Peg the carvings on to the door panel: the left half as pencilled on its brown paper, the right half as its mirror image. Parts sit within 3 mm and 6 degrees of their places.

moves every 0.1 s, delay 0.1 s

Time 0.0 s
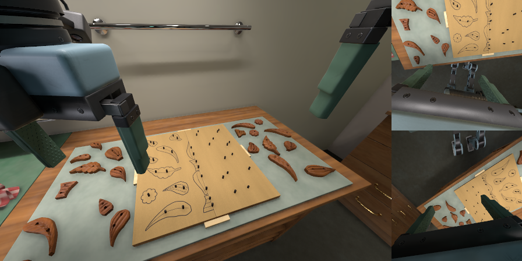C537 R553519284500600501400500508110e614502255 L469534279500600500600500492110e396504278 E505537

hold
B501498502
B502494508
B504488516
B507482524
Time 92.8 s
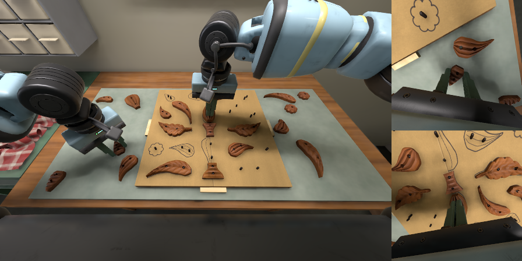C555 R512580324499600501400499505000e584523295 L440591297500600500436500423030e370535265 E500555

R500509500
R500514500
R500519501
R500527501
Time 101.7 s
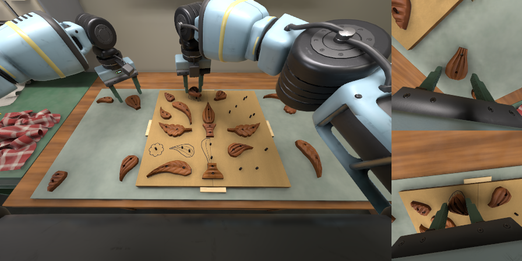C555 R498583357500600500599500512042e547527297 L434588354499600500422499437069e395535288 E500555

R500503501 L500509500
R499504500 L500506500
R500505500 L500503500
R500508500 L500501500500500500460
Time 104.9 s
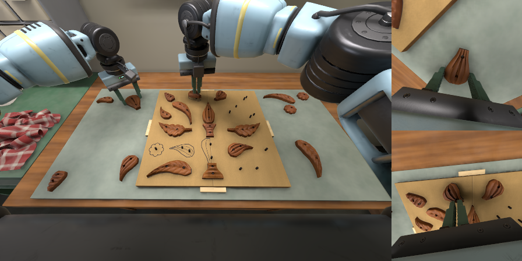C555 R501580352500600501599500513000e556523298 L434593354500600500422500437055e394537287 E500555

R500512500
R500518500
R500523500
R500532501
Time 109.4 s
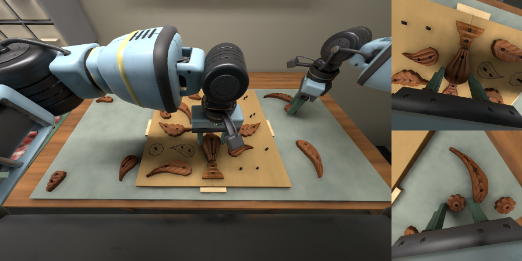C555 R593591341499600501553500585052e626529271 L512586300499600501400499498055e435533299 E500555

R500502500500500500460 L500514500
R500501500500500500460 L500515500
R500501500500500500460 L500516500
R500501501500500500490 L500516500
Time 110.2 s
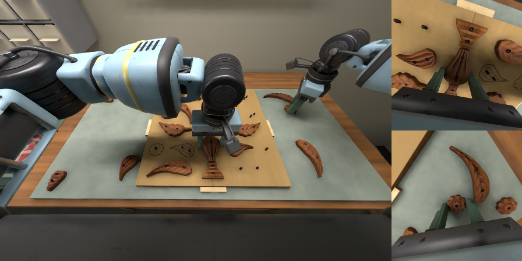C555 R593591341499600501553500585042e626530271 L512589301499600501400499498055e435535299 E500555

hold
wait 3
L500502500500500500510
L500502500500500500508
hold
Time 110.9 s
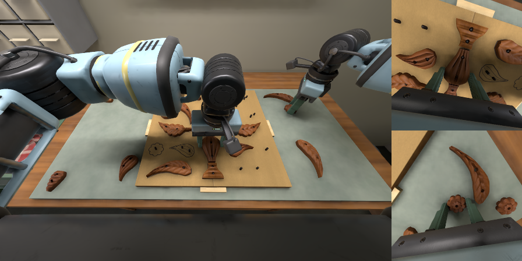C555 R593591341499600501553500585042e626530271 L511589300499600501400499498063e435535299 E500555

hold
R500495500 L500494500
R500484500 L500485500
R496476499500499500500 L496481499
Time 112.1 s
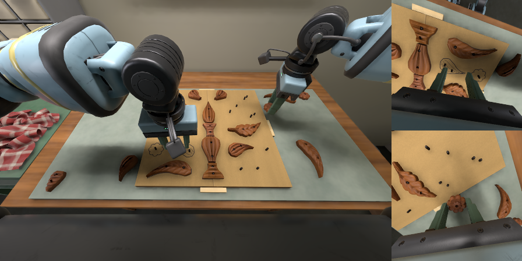C555 R561580329500600501531499595042e620523276 L484580294500600501400500493044e410531294 E500555

R443500479500487501500e474494519 L450500489500498500500
R443499479500487501500e470495520 L451500489499498500500
R443500479499487500500e464494521 L451500488499498501500
R444500480499487500500 L451501489500498501500
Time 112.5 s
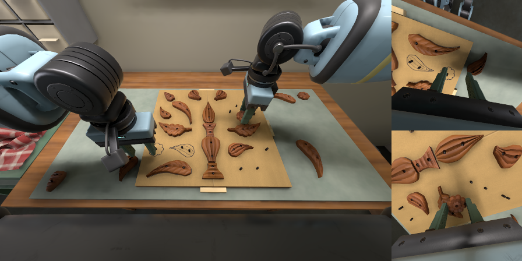C555 R536580319499600501511499599042e608521284 L462580289500600500400500490044e388532283 E500555

R444500480500488500500 L451500489500498500500
R444500479500488500500 L451500490500498500500
R443500479500487501500 L451500493500498501500e466502450
R443500479500487501500 L450500495500498501500e469501446
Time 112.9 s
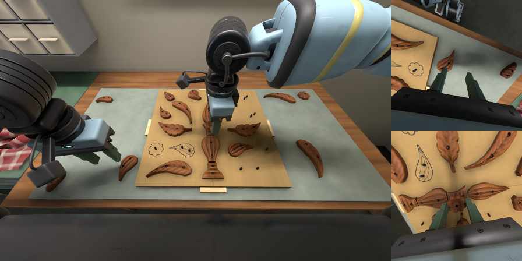C555 R511579310500600500492500600042e589519293 L440580284500600501401500487044e369534263 E500555

R443500479500487500500 L450500494500498501500e474503444
R444500480500487500500 L451501491500498500500
R446501481500488501500 L453502488500498500500
R454503483500490501500 L460505487500498501500
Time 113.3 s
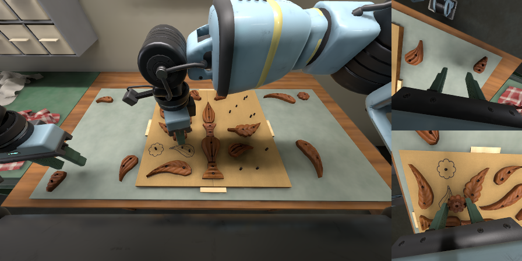C555 R485580301500600500472500596042e565519297 L418581280500600501401500484044e357536238 E500555

R464504486501492501500 L470508488500498501500
R475504491501494500500e474499496 L480510491
R485504495500496500500 L488510495
R493503498 L495507498
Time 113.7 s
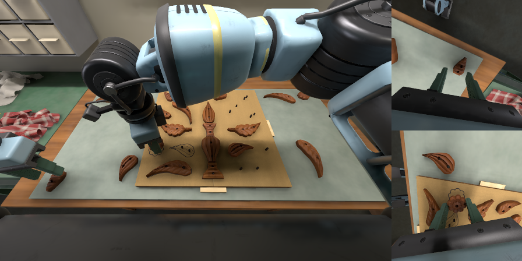C555 R471581296500600501461499592042e549520296 L406584275500600500402500482044e354537220 E500555

R499503500 L499504500
hold
hold
R500500500 L500500500
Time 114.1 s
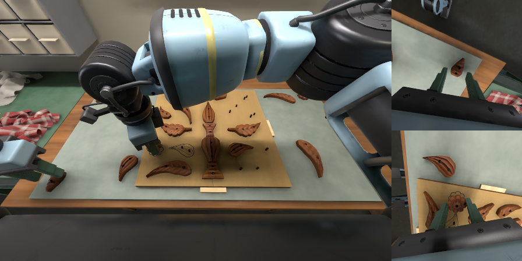C555 R470582295499600500461499592042e547520296 L405586275499600500402500482044e354538218 E500555

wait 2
R500502500 L500504500
R500503500 L499507500
R500504500 L499509500
R500505500 L500511500
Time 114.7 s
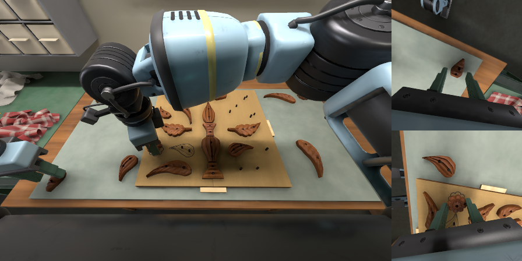C555 R470583295499600500461499592042e547521296 L405588275499600500402500482044e354538217 E500555

R500506500 L500509500
R500507500 L500506500
R500510500
R500517500 L500501500500499500460
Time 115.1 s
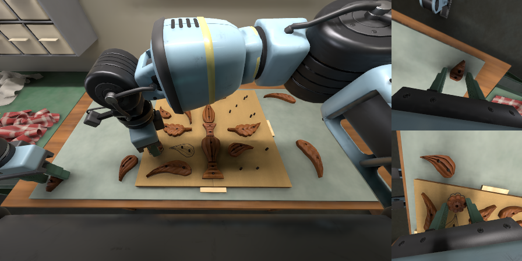C555 R470585295499600500461499592042e547522296 L405591275499600500402500482044e354538217 E500555

R500521500 L500501501500499500460
R500520500 L500501501500500500463
R500518499
hold
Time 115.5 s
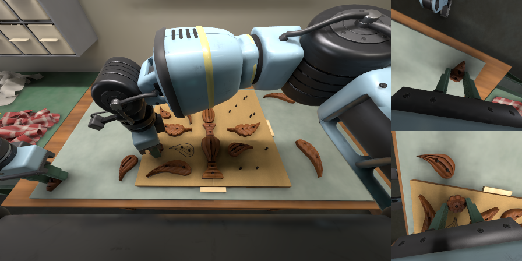C555 R470588296499600501461499592043e547524297 L405592275499600501402499481030e354538218 E500555

R501508500
R501502500
R500500500
hold
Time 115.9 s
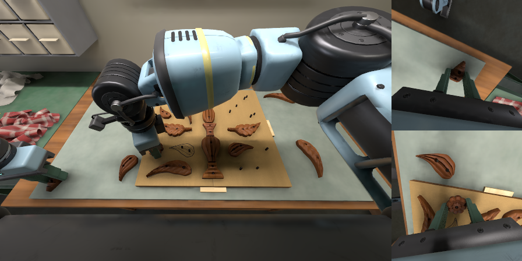C555 R470589295499600500461499592043e547524296 L405592275500600500402500482030e354538217 E500555

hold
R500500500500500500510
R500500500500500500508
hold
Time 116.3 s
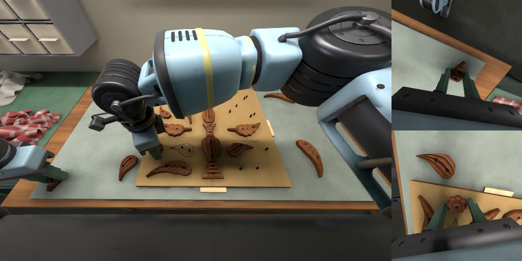C555 R470589295499600500461500592052e547524296 L405592275499600500402500482030e354538217 E500555

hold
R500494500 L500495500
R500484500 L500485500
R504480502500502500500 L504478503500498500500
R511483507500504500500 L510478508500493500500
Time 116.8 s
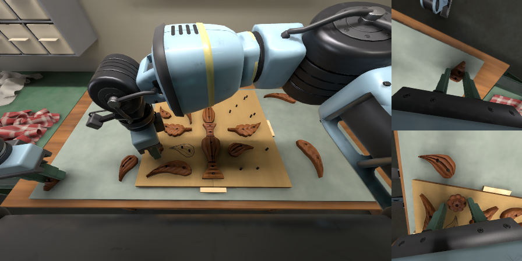C555 R470585295499600500461500592051e547522296 L405589275499600501402500482030e354538217 E500555

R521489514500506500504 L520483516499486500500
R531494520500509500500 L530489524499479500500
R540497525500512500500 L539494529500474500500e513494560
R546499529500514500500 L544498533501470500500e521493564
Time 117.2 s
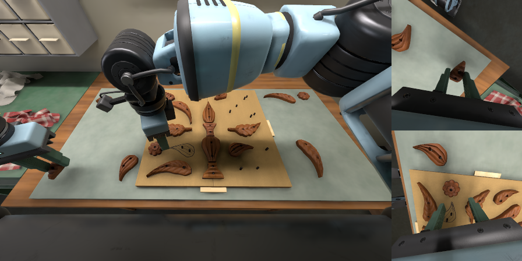C555 R479580301499600501470499595055e556519297 L414581282499600500408499462031e356537233 E500555

R548500530500515500500 L547500535501468500500e525494563
R549501530499516500500e542500496 L547500535500467499500
R549499531500516500500 L547499536500467499500
R548500530500515500500 L547500535500467500500
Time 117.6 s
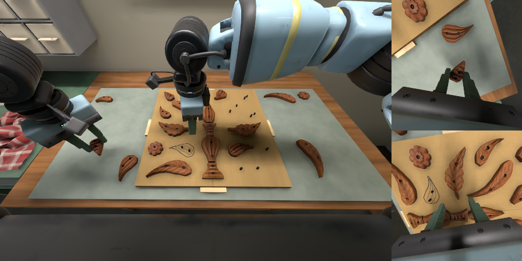C555 R500580314499600500493500600055e575519296 L434580297499600500435499424030e367534260 E500555

R548501530500515499500 L547501535500468500500
R548500531500515499500 L548500536501468500500
R548500530500515500500 L547500535501467500500
R548500530500515500500 L547500535501467499500
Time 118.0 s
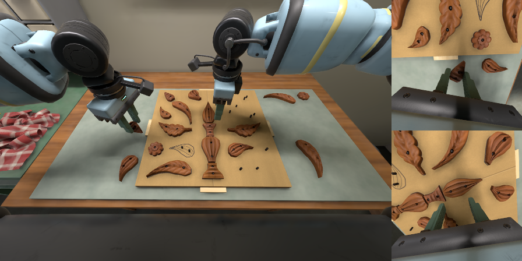C555 R521580328499600500516500599055e590521293 L455580313498600500480499402030e386533281 E500555

R548500530500515500500e521501491 L547501536501467499500e549496527
R547501530500515500500 L546501536500468500500e551495523
R548500531501515499500 L547500536500468500500e555498520
R549500531501515499500 L548500536501467500500e556499515
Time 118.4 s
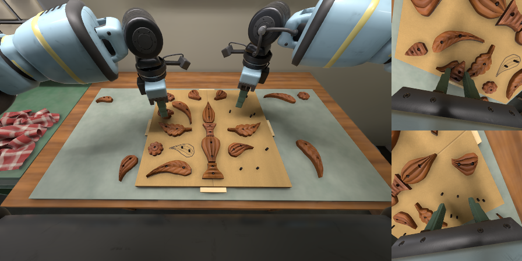C555 R543580341499600500539500592055e600522289 L475580329499600499529500404030e408531294 E500555

R547500529500515500500 L545500535501468500500e558499511
R544500528500514500500 L543500534501470500500e558498505
R539500525500512500500 L538501530501473500500
R531500520500509500500 L530500524501479500500
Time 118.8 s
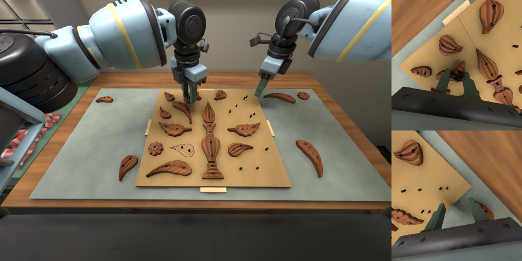C555 R564580354499600500559500581055e603524288 L496580344498600499571500429030e435531299 E500555

R521500513501507499500 L520500517501485499500
R511498508501504499500 L511499510501491499500
R505498504 L504499505
R501500501 L501500503500499500500
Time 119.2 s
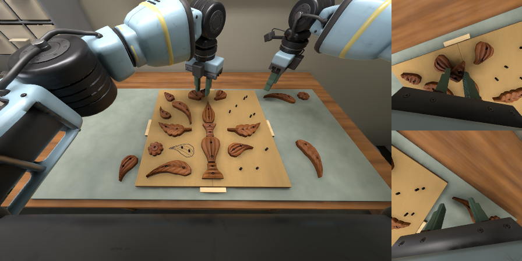C555 R574580361499600501567500574055e602525289 L506580352499600500586501449030e452531298 E500555

R500502500
hold
hold
hold
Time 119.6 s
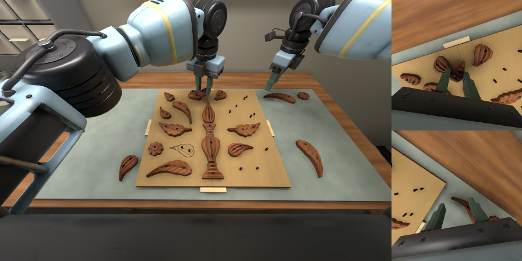C555 R574580361499600501567500574055e602525289 L506580352499600500586501449030e453531298 E500555

B500498500
B500494500
B499488500
B499482500
B499476500
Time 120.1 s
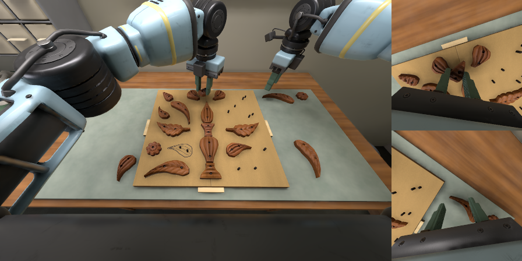C555 R575580361500600501567500574055e603525289 L506580352499600500586501449030e453531297 E500555

B499472500
B499469500
B500467500
B500466500
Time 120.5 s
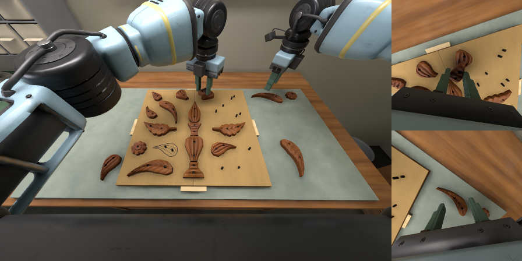C555 R574580361499600501567500574055e602525289 L506580352499600500586501449030e453531298 E500555

B499467500
B499468500
B499471500
B499475500
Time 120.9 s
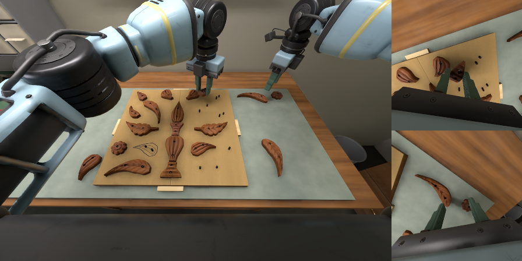C555 R574580361499600501567500574055e602525289 L506580352499600500586501449030e453531298 E500555

B499480500
B500485501
B500491500
hold
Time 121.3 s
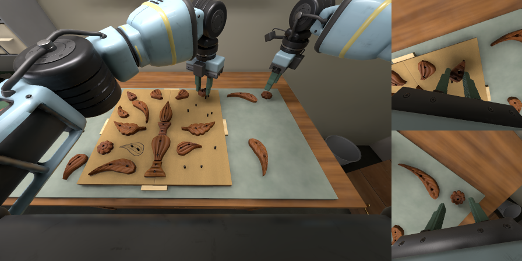C555 R574580361499600501567500574055e602525289 L506580352499600500586501449030e453531298 E500555

hold
hold
hold
hold
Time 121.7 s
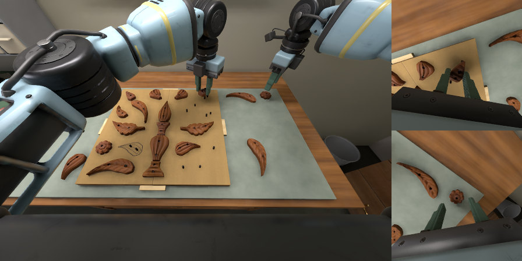C555 R574580361499600501567500574055e602525289 L506580352499600500586501449030e453531298 E500555

R501508500 L505504503
R501515500 L508507506
R502514500500501500500 L508506506
R501507500 L505503504
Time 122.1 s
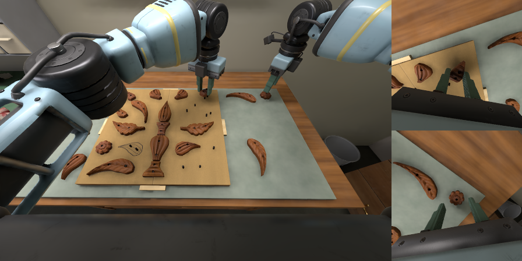C555 R575583361499600501567500574055e603527289 L508582354499600500586501449030e457532297 E500555

R500503500 L502501502
R500502500 L501501501
hold
hold
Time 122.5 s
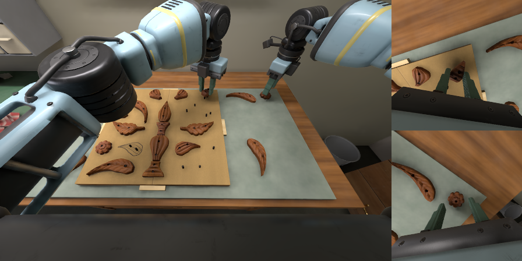C555 R575585361499600501568500573055e603528289 L509583355499600500586501449030e461533296 E500555

hold
R500500500
R500501500
R499504499 L499501499500499500500
R499508499500499500500 L498502498
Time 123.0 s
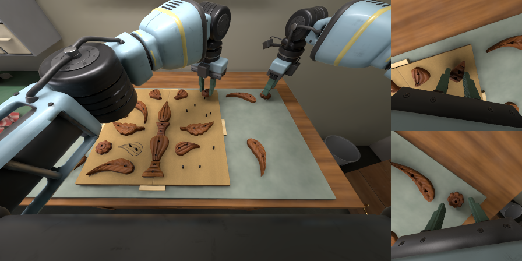C555 R575586361499600501568500573055e603528289 L509583355499600500586501449030e461533296 E500555

R499511499 L499503499500499500500
R500511500 L500504500
R500508500 L500505500
R500506500 L500507500
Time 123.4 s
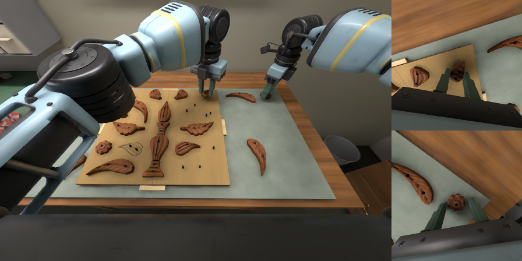C555 R575590361499600501567500574055e603530289 L509584354499600500587501451030e459533296 E500555

L500512500
R500502500500500500460 L500517499
R500501500500500500460 L500519500
R500501501500500500460 L500521500
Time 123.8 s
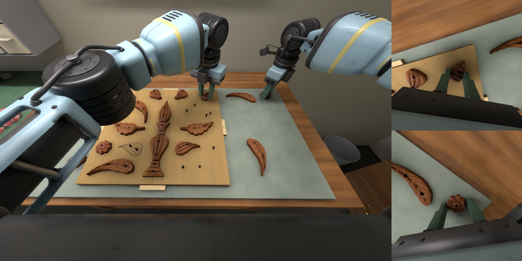C555 R574591361499600501567500574044e603531289 L509588355499600501587501450030e459536297 E500555

R500501502500500500490 L500523500
R500501502499500500490 L500519500
R500501501499500500490 L500509500
R500501501500500500500 L500502500
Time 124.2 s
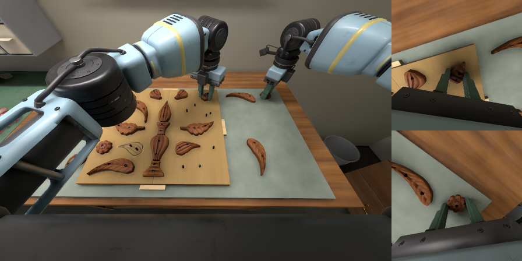C555 R575591361499600501567500574042e603531290 L509589355499600500587501450030e459537297 E500555

L500500500
hold
hold
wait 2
L500500500500500500510
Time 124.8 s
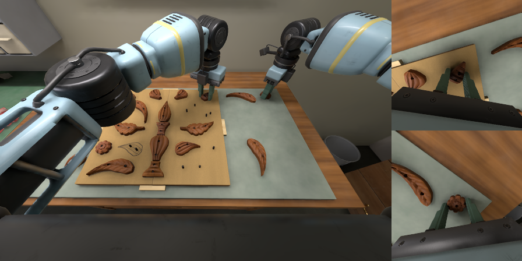C555 R574591361499600501567500574042e603531289 L509589354499600500587501451030e458536297 E500555

L500500500500500500508
hold
hold
R500495501 L500494500
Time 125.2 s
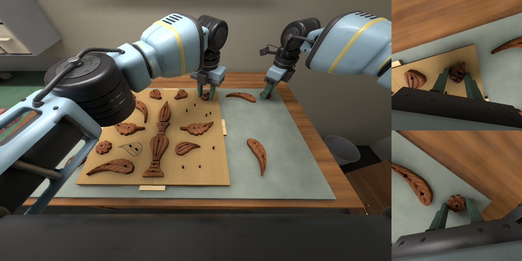C555 R574591361499600501567500574042e603531289 L509589354499600500587501451038e458536297 E500555

R500484501 L500485500
R497476497 L496480498
R493477492500499500500 L489483492e477489504
R487483486500498500500 L479489486500501500510e460491507
